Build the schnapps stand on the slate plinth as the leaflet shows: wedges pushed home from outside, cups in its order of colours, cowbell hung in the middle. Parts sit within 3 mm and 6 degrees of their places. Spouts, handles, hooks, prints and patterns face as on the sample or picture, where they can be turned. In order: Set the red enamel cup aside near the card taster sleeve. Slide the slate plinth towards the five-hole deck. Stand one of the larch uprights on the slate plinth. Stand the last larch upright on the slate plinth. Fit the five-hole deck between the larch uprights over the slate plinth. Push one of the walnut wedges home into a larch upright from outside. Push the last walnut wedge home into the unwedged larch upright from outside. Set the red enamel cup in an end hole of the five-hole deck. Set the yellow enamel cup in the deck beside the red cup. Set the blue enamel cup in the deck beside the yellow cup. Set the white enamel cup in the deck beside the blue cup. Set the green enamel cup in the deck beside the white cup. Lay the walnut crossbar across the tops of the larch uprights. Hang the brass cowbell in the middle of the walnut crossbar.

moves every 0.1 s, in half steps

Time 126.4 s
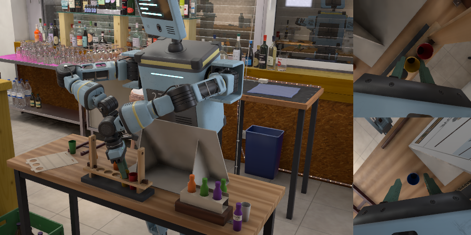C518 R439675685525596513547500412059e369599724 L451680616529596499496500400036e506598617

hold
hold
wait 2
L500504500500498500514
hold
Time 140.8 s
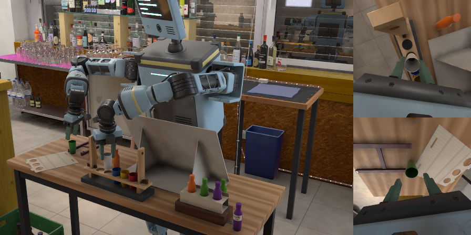C518 R372675713480598506471501404058e374598782 L430667628493599512588500547036e507586617

L501502498500500500500
hold
L500500500
hold
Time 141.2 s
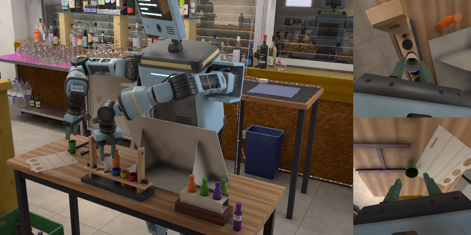C518 R372676713480598506471501404058e374598782 L430667628493599512588500548036e507586617

hold
R500508500
R500518500
R501534498
R501542498
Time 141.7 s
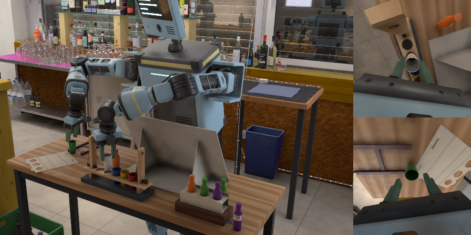C518 R372680713480598507471501404058e373598781 L431667628493599512588500547036e507586617

R500536500
R500522500
R500510500
R500504500
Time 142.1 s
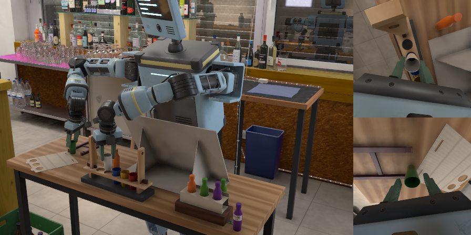C518 R372685713480598507471501404058e372599778 L431667628493599512588500547036e507586617

hold
R500500500498502499460
R500500500498502499460
R500498500500500500460
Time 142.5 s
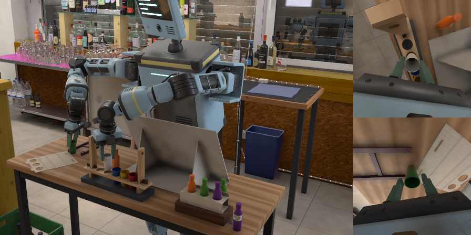C518 R372685713481598506470500404041e372599779 L431667628493599512588500547036e507586617

R500498500500500500460
hold
R500500500
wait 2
L500502500
L501506498502500501500
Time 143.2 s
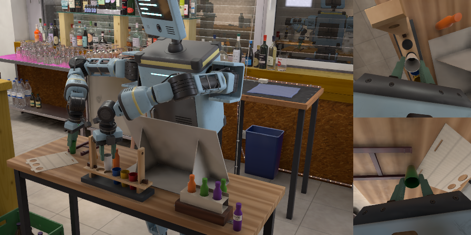C518 R372685713481598506470500404036e372599779 L431667628493599512588500548036e507586617

L501514498
L501520498
L500530500499500502500
L502538501
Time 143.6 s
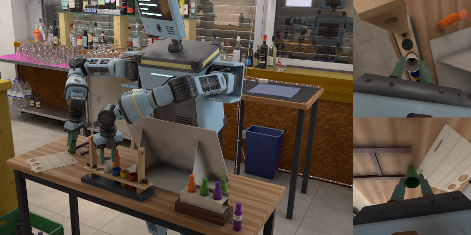C518 R372685713481598506470500404036e372599779 L431671627493599513588500547036e507589616

L502540501
L500536500
L500528500
L500516500
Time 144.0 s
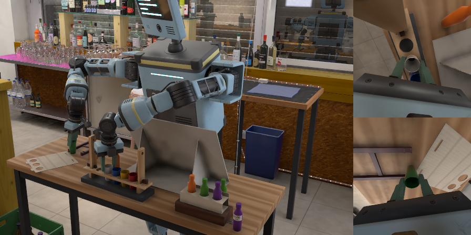C518 R372685713481598506470500404036e372599779 L431680627492599513588501547036e506594617

L500508500
hold
hold
hold
hold
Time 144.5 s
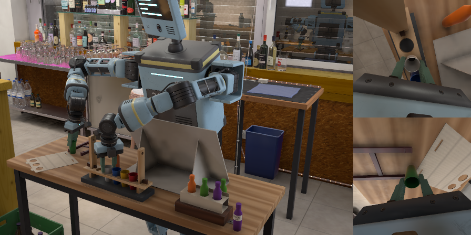C518 R372685713481598506470500404036e372599779 L431680627492599513588501547036e506595617

L500504500500500500514
hold
hold
hold
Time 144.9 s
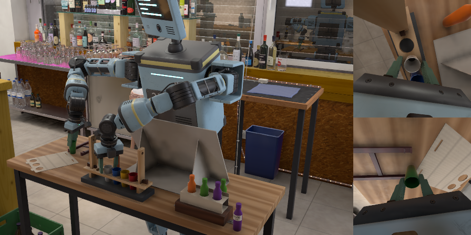C518 R372685713481598506470500404036e372599779 L431681627492599513588501547050e505595617

L502492501
L500478500
L502452501500502500500
L505422504500504500500
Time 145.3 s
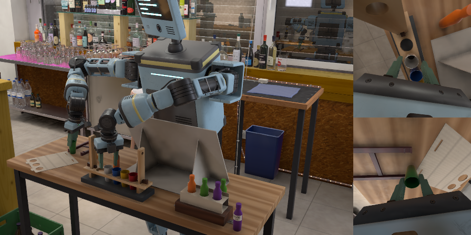C518 R372685713481598506470500404036e372599779 L431673627492599513588501547050e506592616

L510402506497516501500
L519394512497534503500
R501494498 L525398514494550504500
R501482496 L525406514491562505500
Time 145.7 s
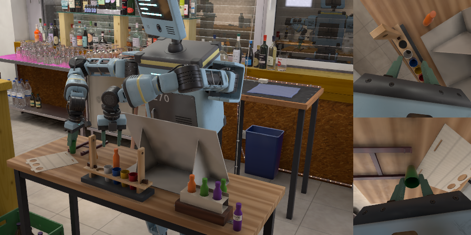C518 R372684713481598506470500404036e372599779 L435651630493599511598505519050e512578614

R508462484 L526416517491570505477
R519444462 L527420519491574505500
R531434443 L528424517492574503500
R539430429503502499500 L529428520492574503500e523464501
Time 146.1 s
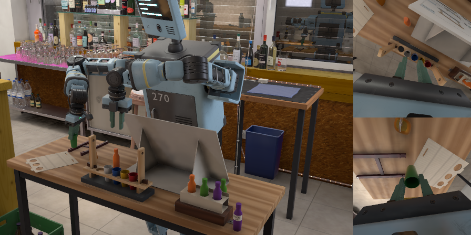C518 R377672704481598506470500405036e370597774 L441633634495600508593508464027e518569614

R543432424501506498500 L532434523494574504500e523466501
R545432423500506500500 L536436529494576504500
R550436423500506500500 L540442535493576502500
R552440422500508500500 L543454538493576502500
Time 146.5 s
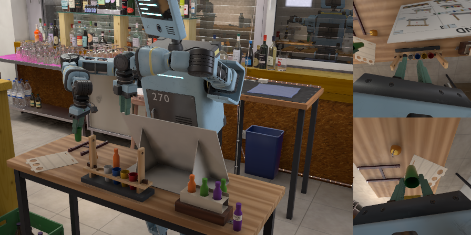C518 R388657687481598508466501406036e366591754 L449620641497600505558506419027e523562614

R557444421500508500500 L545468544493578502500
R559448420499508497500e511462397 L547482549494578500500
R563452422499508497500 L552494553496576500500
R569458422500508500500 L553506555496574500500
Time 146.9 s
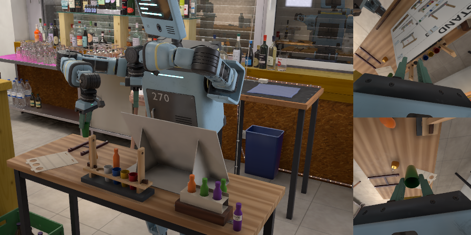C518 R401646670482598509460501408036e368583731 L460616652498600502503502400027e527561613

R573468423500508500500 L556520559496572499500
R574474422500510500500 L561526565497566497500
R576484422500510500500e548482401 L563534570497554497500e494504500
R578494423498508499500e555486403 L561538569498538499500e490500505
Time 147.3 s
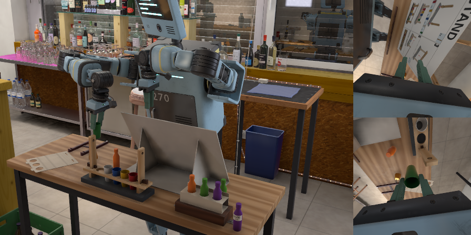C518 R417641653482598511453501412036e377579708 L473623667500600500459500409027e527563612

R570506426498508499500e555498414 L553534557500522500500
R552524434500508500500e547514428 L536524540501510498500
R525544443500506500500e535524449 L518512520
R494566455500504500500 L505506509
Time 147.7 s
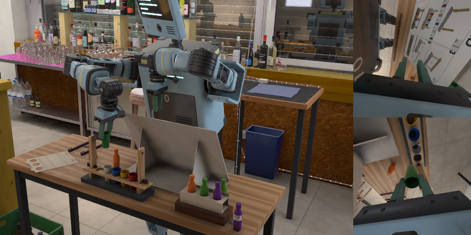C518 R426648639482598512449501414036e387581692 L480627674500600499452500412027e525563613

R476576467498502499500
R472586485 L500500500
R477574493
R486550497
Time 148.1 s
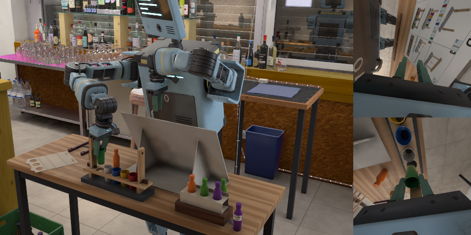C518 R421664635483598512448501415036e388591690 L480627675500600500452500412027e525563613

R494528500
hold
hold
hold
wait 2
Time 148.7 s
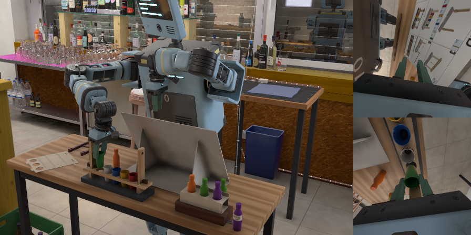C518 R421667635483598511448501414036e387593690 L480627675500600500452500412027e525563613

R500504500
R501508498501502503500
R501514498e507500492
R500520500
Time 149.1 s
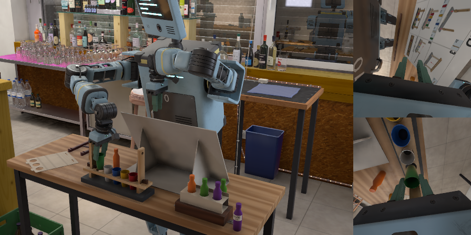C518 R421669635482598512447501415036e388593689 L480627674500600500452500412027e525563613

R500530500
R500538500
R500540500
R500538500
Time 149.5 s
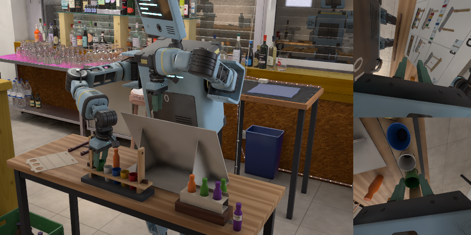C518 R421676635482598512447501415036e389598688 L480627675500600500452500412027e525563613

R500528500
R500516500
R502508501
R502504501
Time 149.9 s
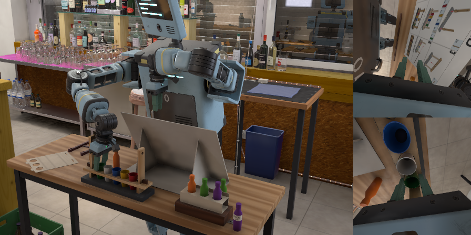C518 R421680635482598512447500415036e390600688 L480627675500600500452500412027e525563613

hold
hold
hold
R500504500500500500515
hold
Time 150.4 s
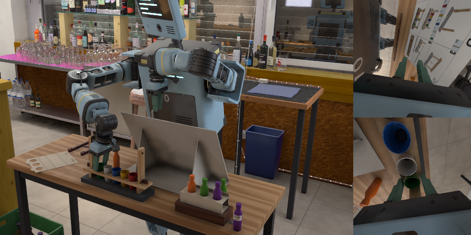C518 R421681635482598512447500415051e390600688 L480627675500600500452500412027e525563613

hold
hold
R502492501
R502478501
R500454500499500497500e491470505
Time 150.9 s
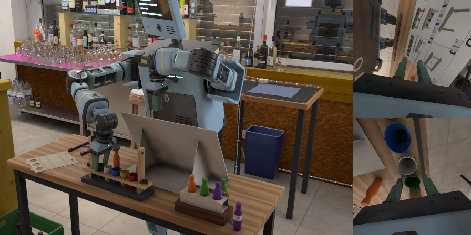C518 R421679635482598512447500415051e389599688 L480627675500600500452500412027e525563613

R500426496495502496500e486454514
R501406492485506488500e473452530
R503394488472510478500e457456554
R498396493465514469500e443468579
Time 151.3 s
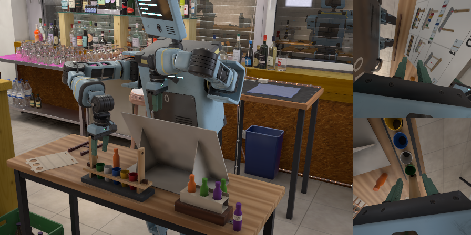C518 R422659633491600501444496417051e383589695 L480627674500600500452500412027e525563613

R490402503461516463500e438482598
R477420519463516462500e438500615
R460438536465516463500e442514630
R444458549468514462500e450526648
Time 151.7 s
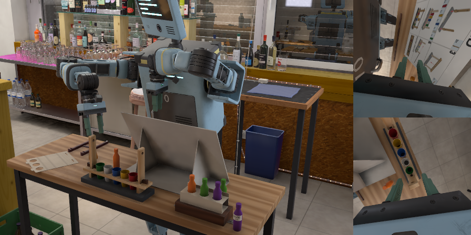C518 R417641637517595472432491427051e370588720 L480627674500600500452500412027e525563613

R432482559470512460500e466538657
R421496564472512463500e483538659
R416510566475512466500e499532650
R419518565481508471500
